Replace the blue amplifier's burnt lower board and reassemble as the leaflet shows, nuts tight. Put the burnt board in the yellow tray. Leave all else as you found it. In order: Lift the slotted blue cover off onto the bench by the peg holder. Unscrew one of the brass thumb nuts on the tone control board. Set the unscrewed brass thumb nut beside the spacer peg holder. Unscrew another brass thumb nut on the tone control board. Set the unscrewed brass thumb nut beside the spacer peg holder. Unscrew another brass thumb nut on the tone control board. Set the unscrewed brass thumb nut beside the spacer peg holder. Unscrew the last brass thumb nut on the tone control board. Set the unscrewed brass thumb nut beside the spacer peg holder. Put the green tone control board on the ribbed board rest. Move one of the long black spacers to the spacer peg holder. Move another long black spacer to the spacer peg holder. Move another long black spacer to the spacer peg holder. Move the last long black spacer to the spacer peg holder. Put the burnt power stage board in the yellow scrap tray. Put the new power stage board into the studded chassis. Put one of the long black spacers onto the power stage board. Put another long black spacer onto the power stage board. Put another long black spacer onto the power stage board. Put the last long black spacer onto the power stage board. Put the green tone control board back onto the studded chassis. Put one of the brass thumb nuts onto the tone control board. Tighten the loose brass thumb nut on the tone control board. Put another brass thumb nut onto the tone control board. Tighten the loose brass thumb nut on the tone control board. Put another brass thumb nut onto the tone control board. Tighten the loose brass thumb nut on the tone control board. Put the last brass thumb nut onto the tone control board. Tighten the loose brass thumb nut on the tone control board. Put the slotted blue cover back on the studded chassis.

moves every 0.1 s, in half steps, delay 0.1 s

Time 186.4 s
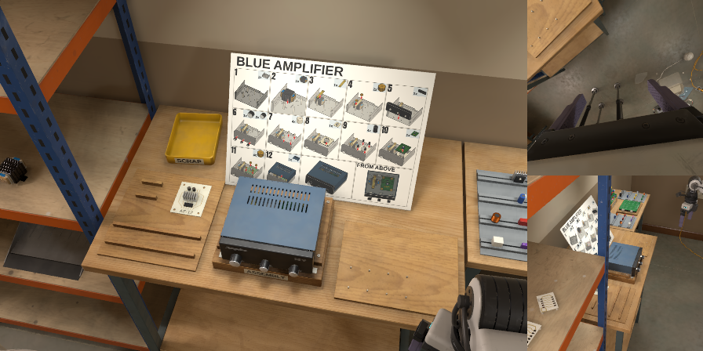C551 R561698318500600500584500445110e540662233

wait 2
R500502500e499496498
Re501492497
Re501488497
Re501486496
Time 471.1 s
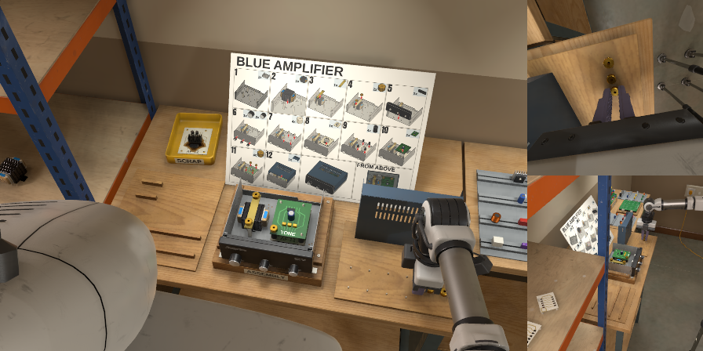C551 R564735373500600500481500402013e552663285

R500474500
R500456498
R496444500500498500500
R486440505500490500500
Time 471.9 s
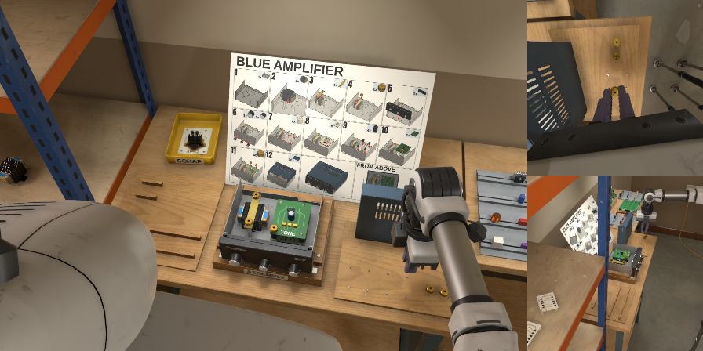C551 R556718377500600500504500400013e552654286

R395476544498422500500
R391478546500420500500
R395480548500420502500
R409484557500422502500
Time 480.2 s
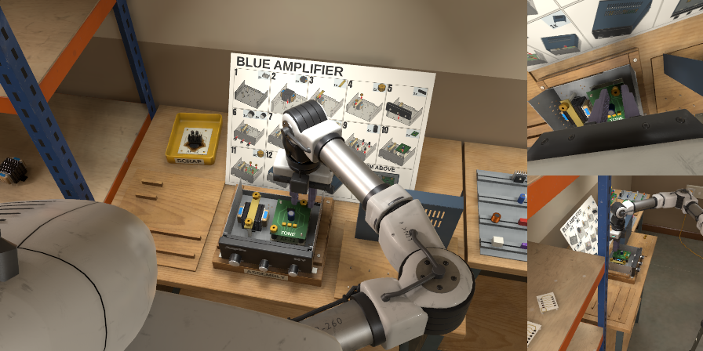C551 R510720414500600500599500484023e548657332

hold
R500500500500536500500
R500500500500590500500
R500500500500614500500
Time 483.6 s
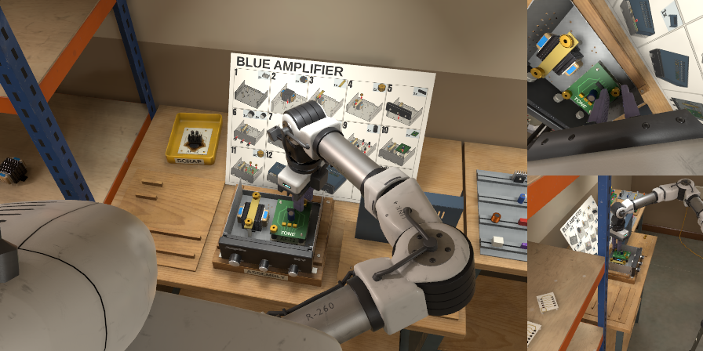C551 R510720414500600500560500580023e546643333

R500500500500400500500
R500500500500382500500
R500500500500382500500
R500500500500382498500
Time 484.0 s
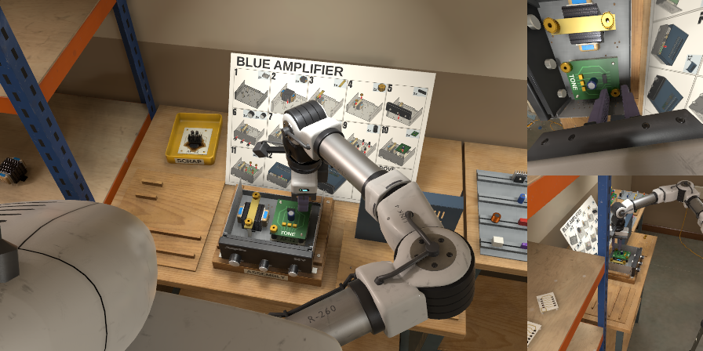C551 R510720414500600500505500600023e546646333

R500500500500380498500
R500500500500380500500e504520498
R500500500500380500500
R500500500502380500500
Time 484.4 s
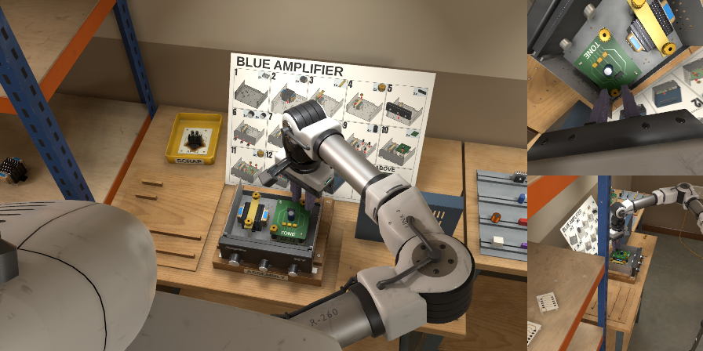C551 R510720414500600500418500557023e547649333

R500502500502382500500
R500500500500382500500
R500500500500380498500
R500500500500380498500
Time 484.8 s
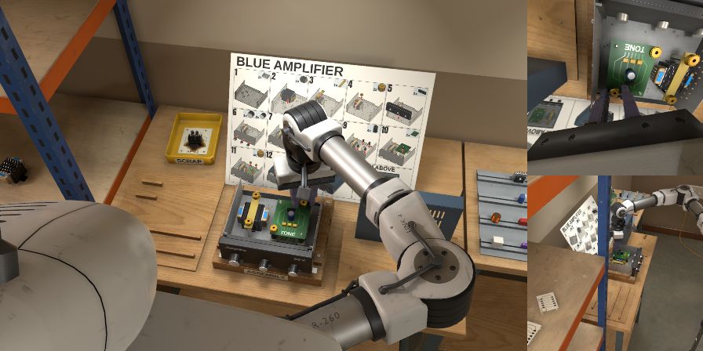C551 R510720414500600500402500483023e547652332

R500500500500382500500
R500500500500382500500
R500500500500380500500
R500500500500380500500
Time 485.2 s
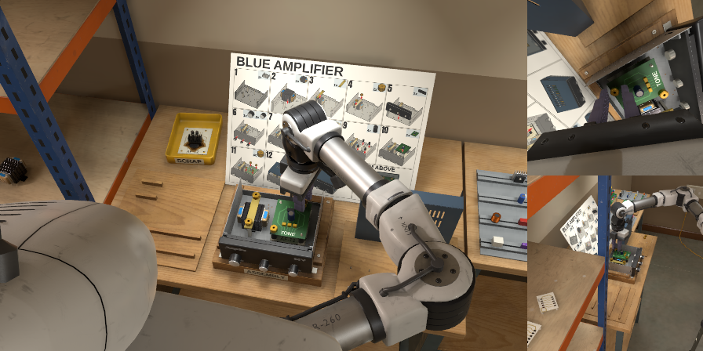C551 R510720414500600500462500407023e548653332

R500500500500380500500
R500500500500380500500
R500500500500382500500
R500500500502382498500e500514502
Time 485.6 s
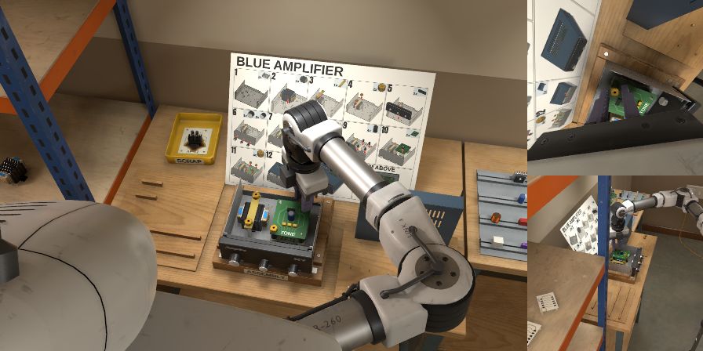C551 R510720414500600500549500413023e548655332

R500500500502380498500
R500500500500380500500
R500500500500388500484
R500500500500424500500
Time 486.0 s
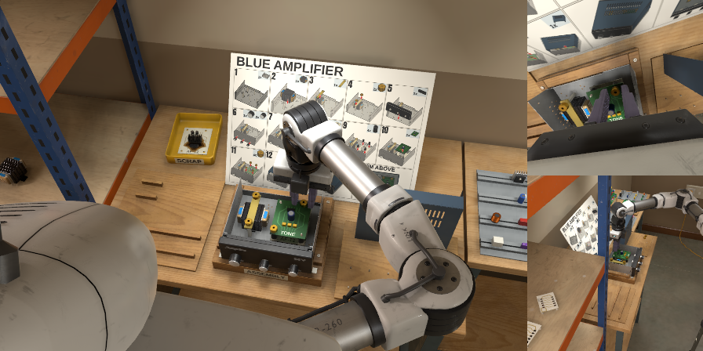C551 R510720414500600500599500484023e548657332

hold
R500500500500536500500
R498500500500590500500
R500500500500614500500
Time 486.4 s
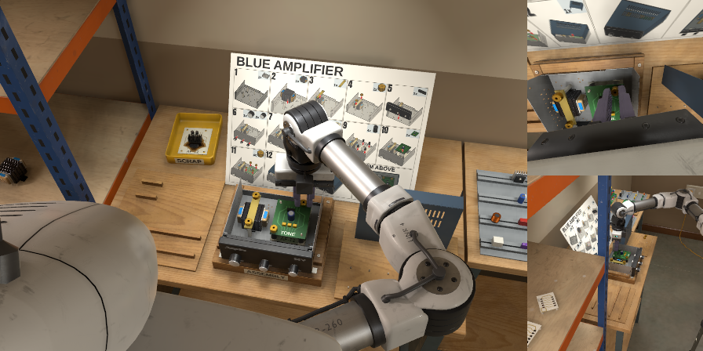C551 R510720414500600500599500486013e548657332

R500500500498620500500
R500500500498620502500e500498500
R500500500500620502500
R500500500500620500500
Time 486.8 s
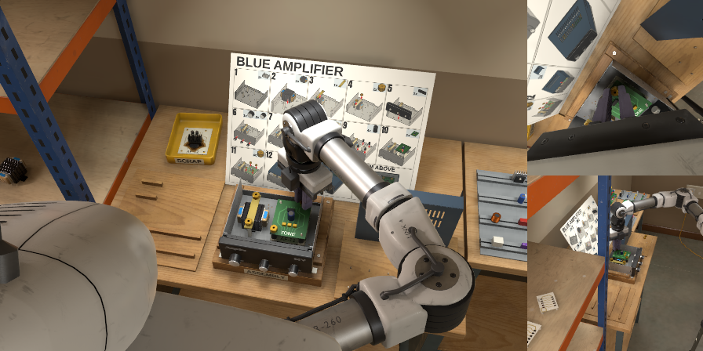C551 R510720414500600500551500414013e548656332

R500500500500618500500
R500500500500618500500
R500500500500620500500e500496500
R500500500500620500500
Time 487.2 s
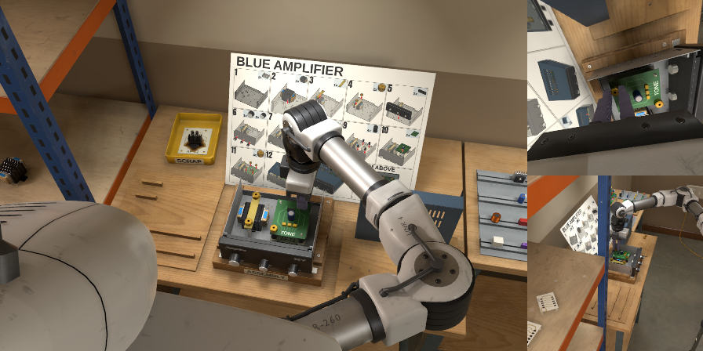C551 R510720414500600500464500407013e548654333

R500500498500620500500
R500500498500620500500
R500500498500618500500
R498500500500618502500
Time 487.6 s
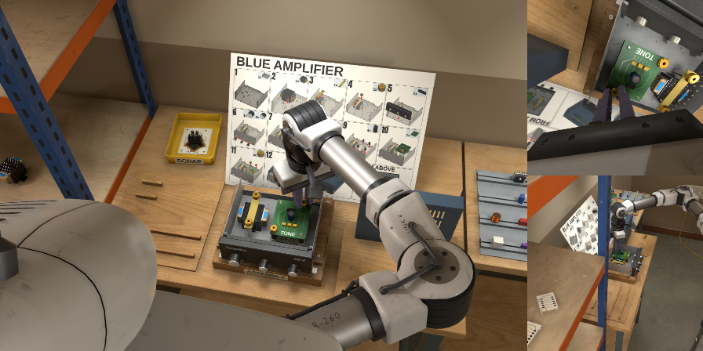C551 R510720414500600500405500470013e548652332

R498500500500620502500
R498500500500620502500e498494502
R498500498500620502500
R498500498500618502500
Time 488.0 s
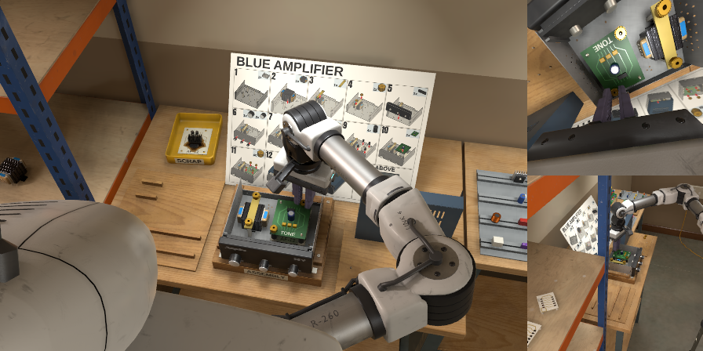C551 R511720414500600500417500556013e547650333

R498500500500618502500
R498500500498620502500
R498500500500620502500e498492502
R498500500500620502500
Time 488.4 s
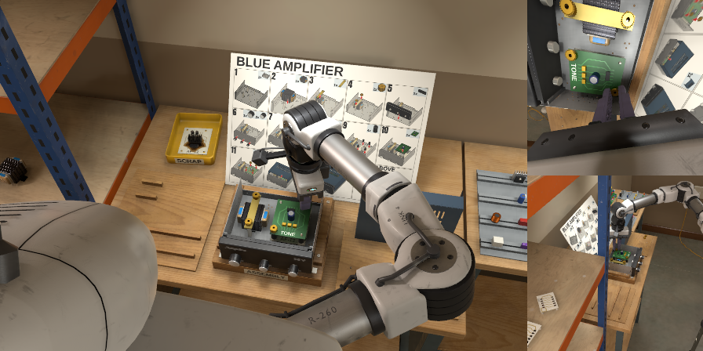C551 R511720414500600500492500600013e547647333

R498502500500612502510
R498502500500576500509
hold
R500500500500464500500
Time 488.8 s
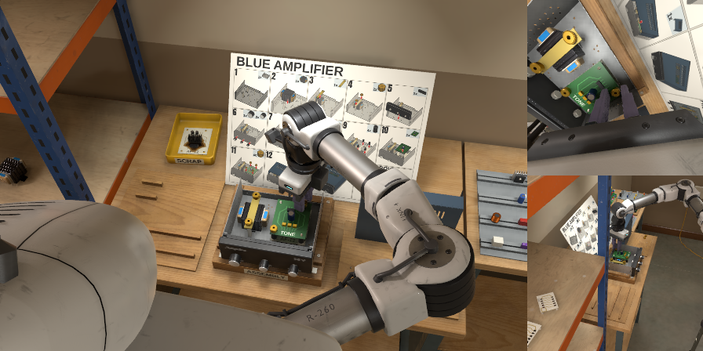C551 R510720414500600500556500583023e546644333

R500498500500410500500
R500500500500386500500
R500500500500380500500
R502500500500380500500
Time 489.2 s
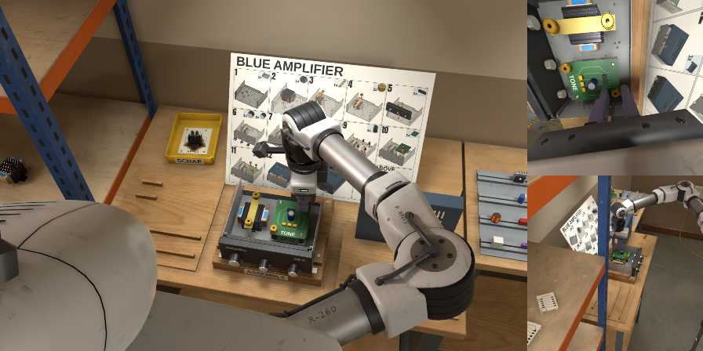C551 R510720414500600500494500600022e546646333

R502500500500382498500
R500500500502382498500
R498500500500380500500e504520498
R500500500500380500500
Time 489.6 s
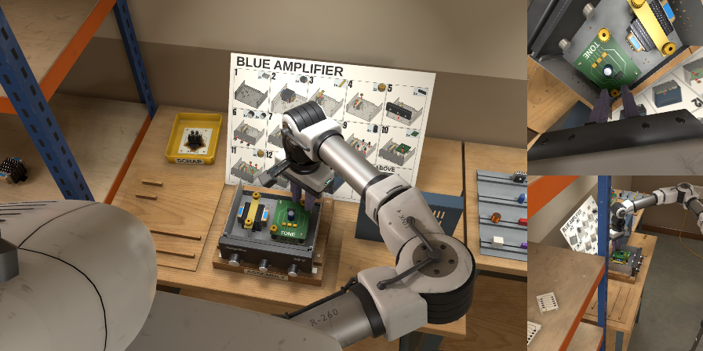C551 R510720414500600500418500558022e547649333

R500500500500380500500
R500500500500380498500
R500500500502382500500
R500500500500382500500
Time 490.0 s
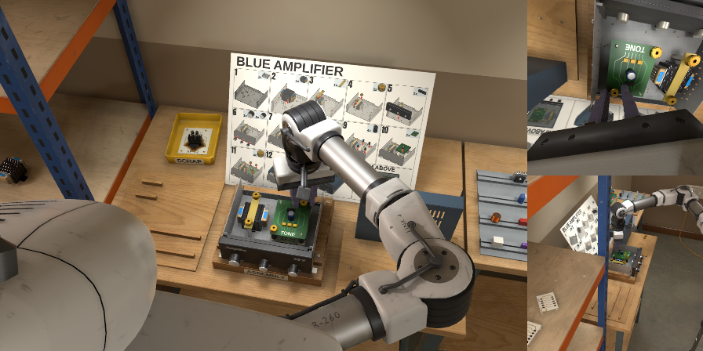C551 R510720414500600500404500471022e547652333

R502500500500380500500
R500500502500380500500
R500500500500382498500
R500500500500380498500
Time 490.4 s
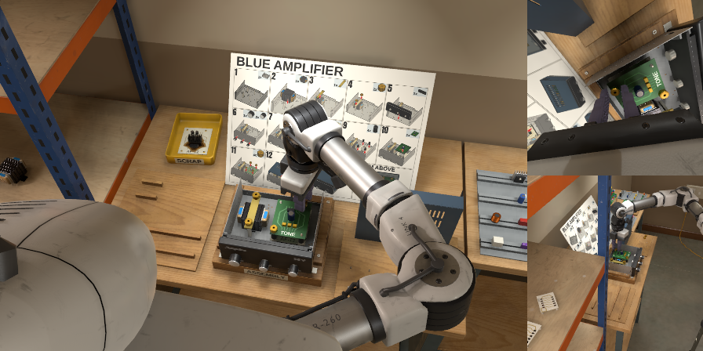C551 R510720414500600500452500412022e548654332

R500500500500380500500
R500500500500382500500e502516498
R500500500500382500500
R500500500500380500500
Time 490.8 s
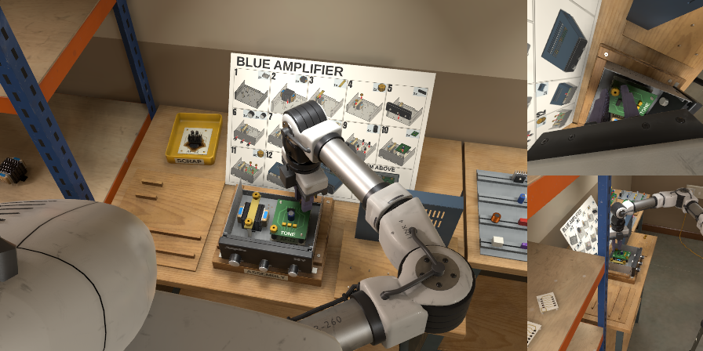C551 R510720414500600500549500413022e548656332

R500500500500380500500
R500500500500380500500
R500500500500388498485
R500500500500424498500
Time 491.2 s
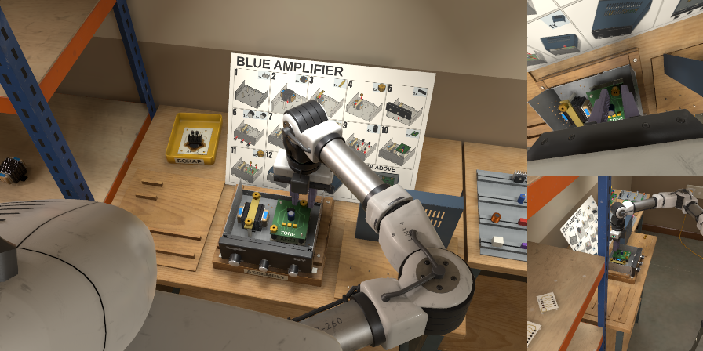C551 R510720414500600500596500474022e548657332

R500500500500462500500
R500500500500486500500
hold
hold
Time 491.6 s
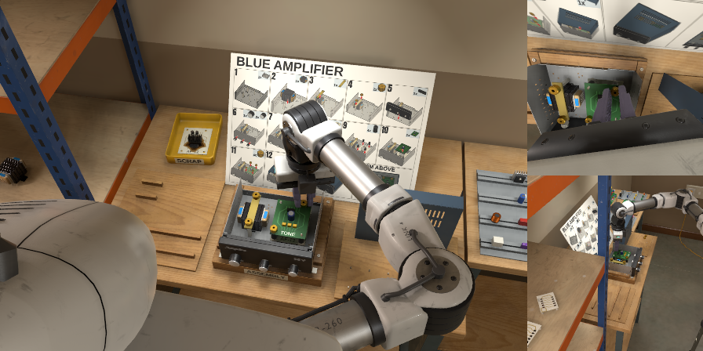C551 R510720414500600500599500511014e548657332

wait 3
R498500500500550502500
R498500500500600502500
R498500500500618502500
R498500500500618502500e500502500
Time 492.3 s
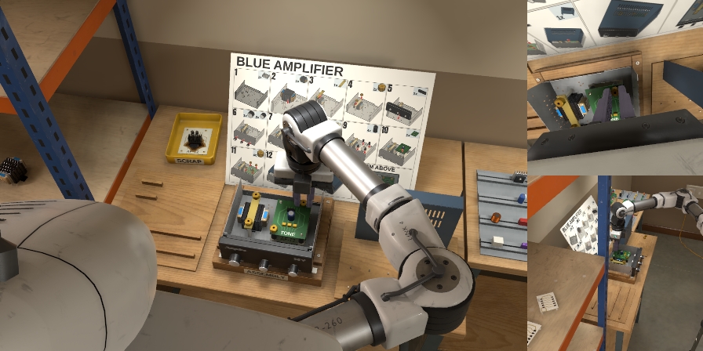C551 R510720414500600500599500485014e548657332

R498500500500618502500
R498500500500620502500
R498502500500620502500
R498502500500620502500
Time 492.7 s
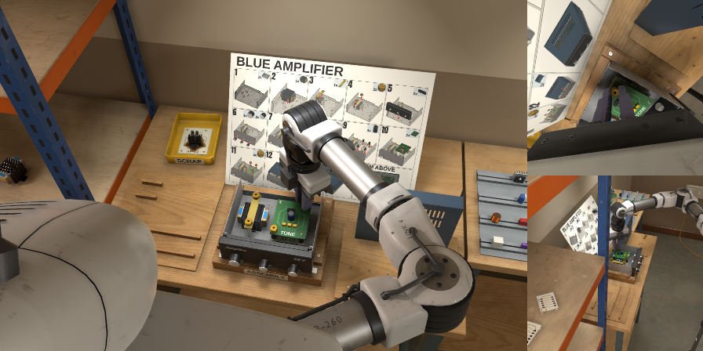C551 R511720414500600500541500409014e548656333

R498502500500618502500
R498502500500618500500
R498502500500620500500
R498502500500620500500e500500500
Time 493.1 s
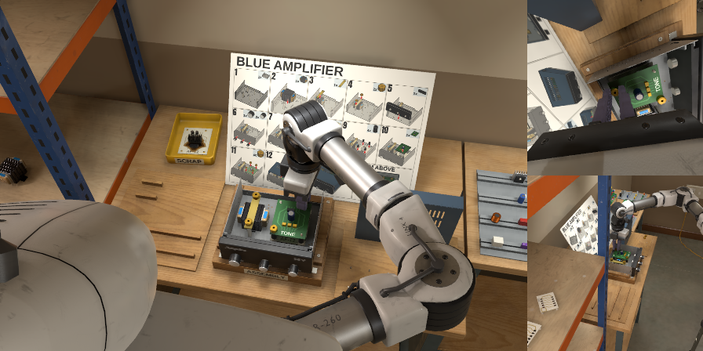C551 R511720414500600500454500411014e548654333

R498502500500620502500
R498500500502620502500
R498502500500618500500
R498502500500618502500
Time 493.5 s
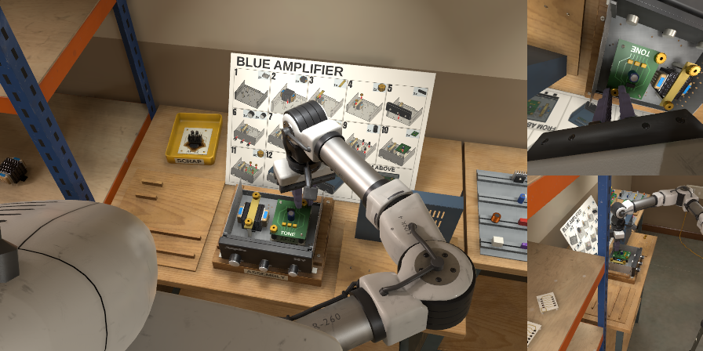C551 R510720414500600500402500481014e548653332

R498502500500620502500
R498502500500620502500
R498502500500620502500
R498502500500620502500
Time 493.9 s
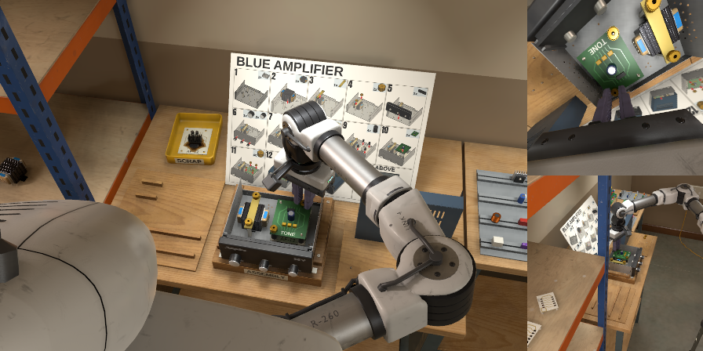C551 R510720414500600500424500565014e547650333

R498502500500618502500
R498502500500618502500e498494502
R498502500500620502500
R498502500500614502510
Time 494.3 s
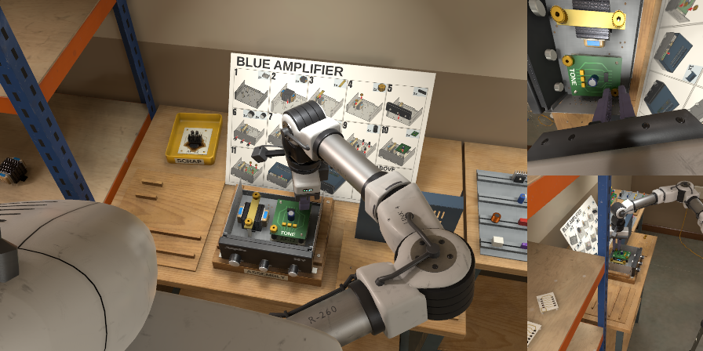C551 R510720414501600500492500600014e546647333

R498502500500578502509
hold
R498502500500464500500
R498502500500408500500
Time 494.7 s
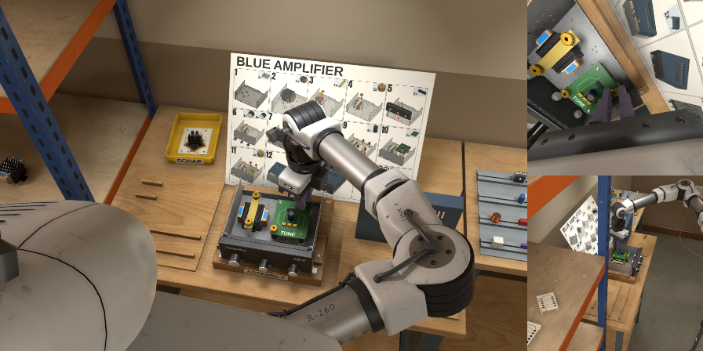C551 R510720414500600500557500582014e546645333

R500500500500384500500
R502498500500380500500
R502500500500380500500
R500500500500380500500
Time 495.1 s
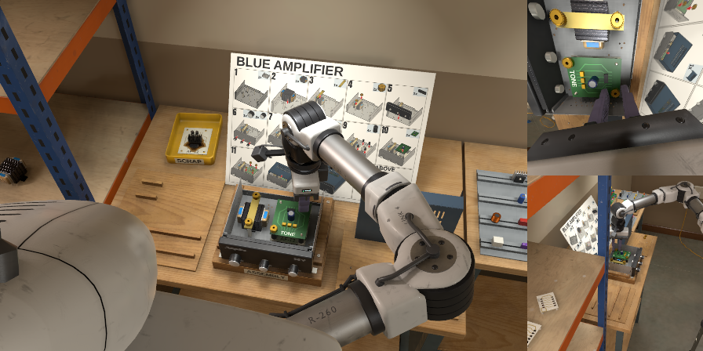C551 R510720414500600500494500600023e547647333

R500500500502382498500e504518496
R500500500502382498500
R500500500500380500500
R502500500500380500500
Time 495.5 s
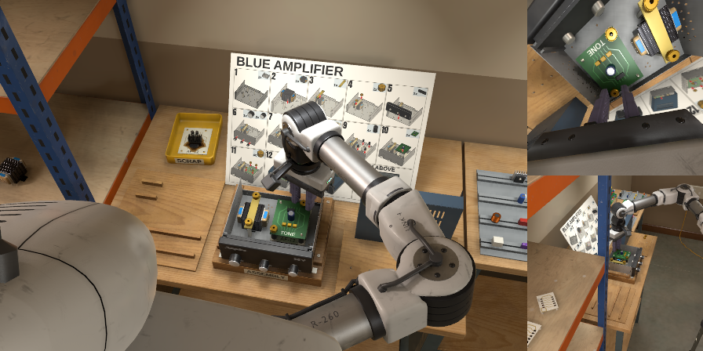C551 R510721414500600500412500548023e547651332

R500500500500380500500
R500500500500380498500
R500500500500382498500
R500500500500382500500
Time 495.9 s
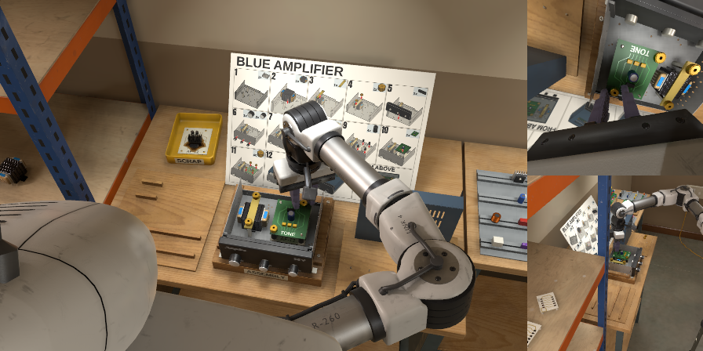C551 R510720414500600500404500471023e547653333

R500500500500380500500
R500500500500380500500
R500500500500380500500
R500500500500382500500
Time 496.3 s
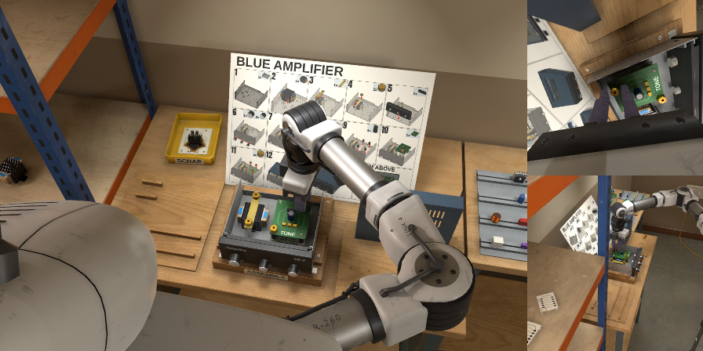C551 R510720414500600500473500404023e548654332

R500500500500382500500
R500500500500380500500e502514498
R500500500502380500500
R500500500500382500500
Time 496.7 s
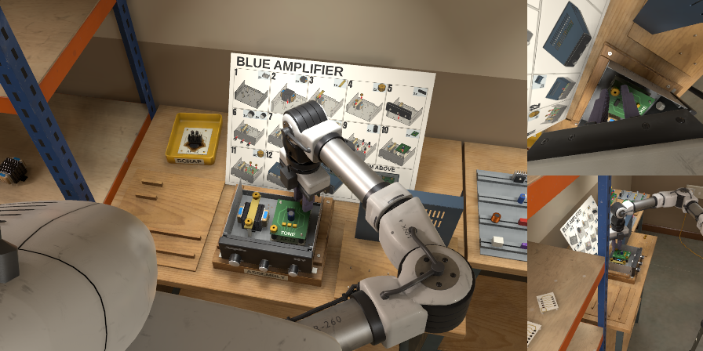C551 R510720414500600500549500413023e548656332

R500500500500382498500
R500500500500388498484
R500502500500422500500
hold
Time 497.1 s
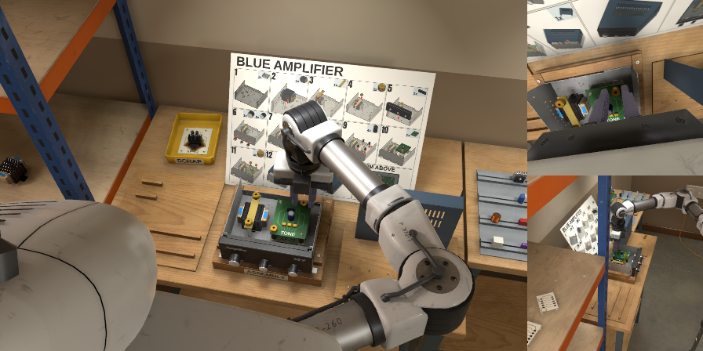C551 R510720414500600500600500493023e548657332

R500500500500536500500
R500500500500592500500
R500500500500616500500
R500500500500618500500e500500500
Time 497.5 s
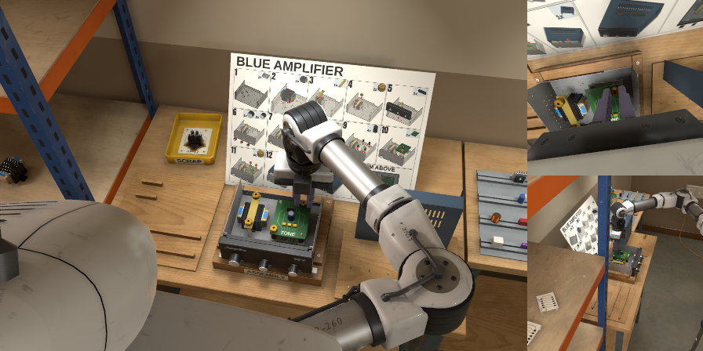C551 R510720414500600500597500475014e548657332

R500500500500618502500
R500500500500620502500
R500500500500620500500
R500500500500620500500
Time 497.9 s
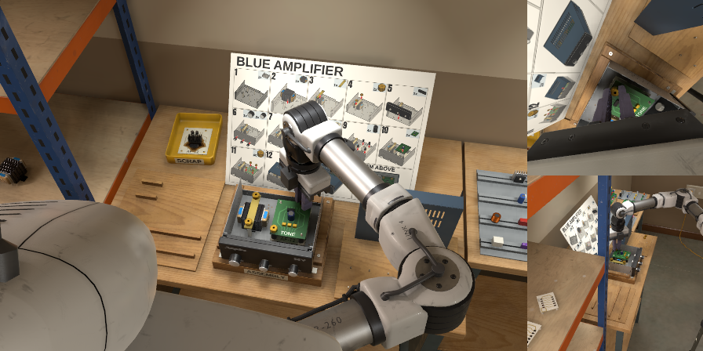C551 R510721414500600500541500409014e548656332

R500500500500620502500
R500500500500618502500
R500500500500618500500
R500500500500620500500e500494498
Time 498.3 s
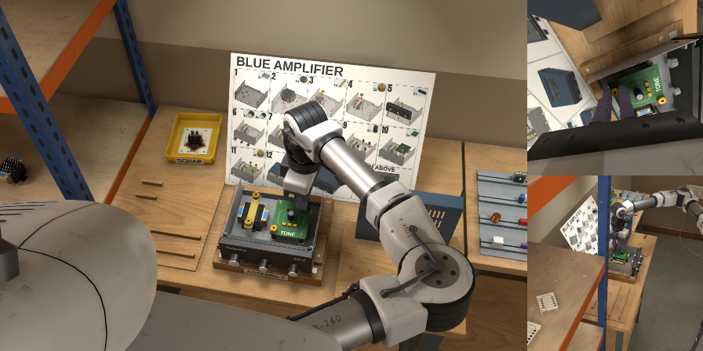C551 R510721414500600500454500411014e548654332

R498500500500620500500
R498500500500620500500
R498500500500618500500
R498500500500618502500
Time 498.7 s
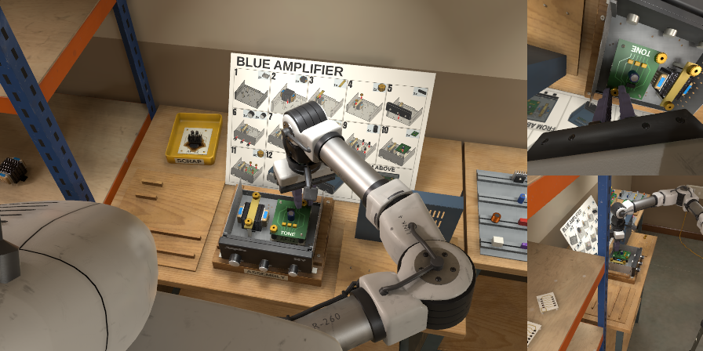C551 R510721414500600500402500481014e548652332

R498500500500620502500e500496500
R500500500500620502500
R498500500500620502500
R498500500500614502500
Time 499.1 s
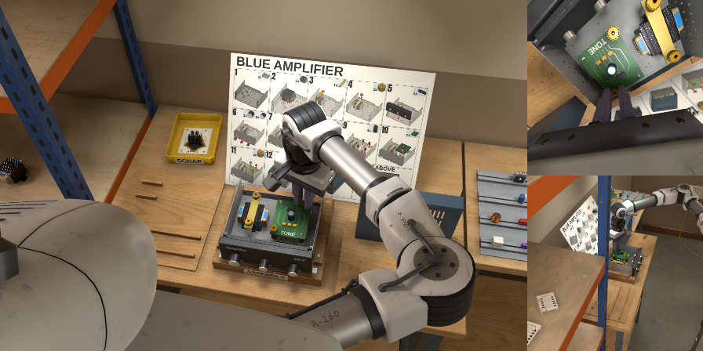C551 R510721414500600500424500565014e547650333

R500500500500586502500
R500500500500558500500
R500500500500474500500
hold
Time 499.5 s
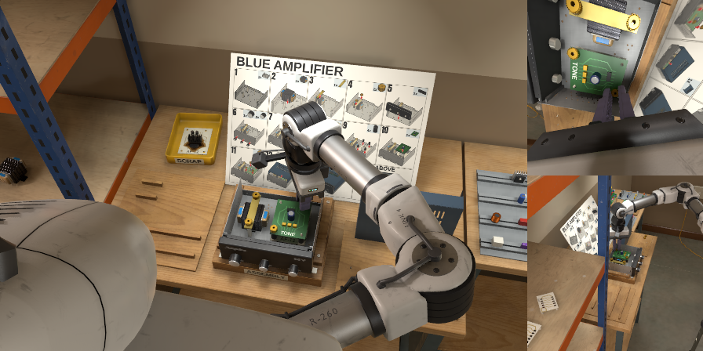C551 R510721414500600500479500598013e547648333

hold
hold
hold
R500500500500542500500
